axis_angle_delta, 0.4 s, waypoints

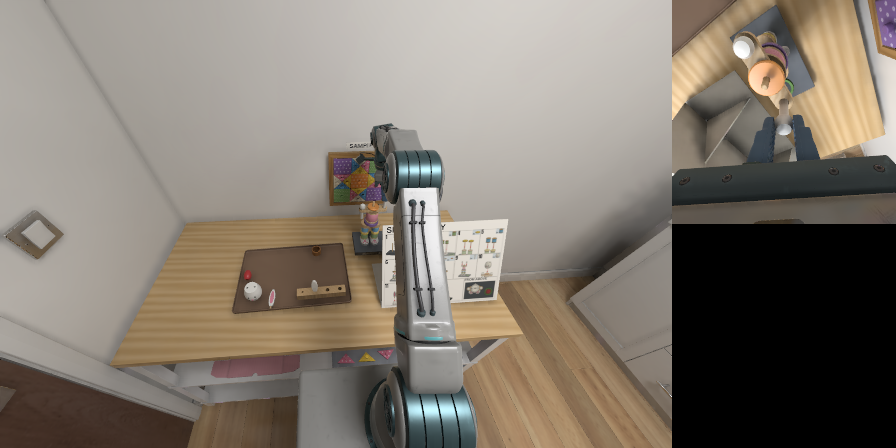R 698 -87 1018, -8 -16 -98, 91 -42 -1, 20. Base. Camera 5 145 1562, 71 -5 -70, -7 -100 0

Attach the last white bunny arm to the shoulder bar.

position: 0.0 0.0 -3.7; rotation: 0.07 0.05 -1.00 0.2; gripper: 0.0
base: 0.0 0.0 0.0
